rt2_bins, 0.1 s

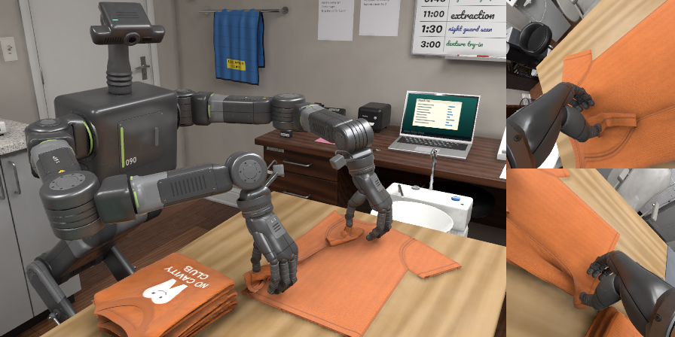R 579 -132 37, -31 0 -95, 95 0 -31, 40, tips 15 19 124, 21 74 126, 4 75 125, -13 75 121, -27 77 109. L 656 152 36, -31 0 -95, -95 0 31, 40, tips 15 -19 124, 21 -74 125, 4 -75 125, -12 -75 122, -28 -77 109. Base. Camera 1002 -787 543, -54 77 -34, 82 57 -2

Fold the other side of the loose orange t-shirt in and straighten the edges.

0 128 128 128 128 128 128 147 128 128 128 128 128 128 128 128 128 128 128 128 128 128 128 128 128 128 128 128 128 147 128 128 128 128 128 128 128 128 128 128 128 128 128 128 128 128 128 128
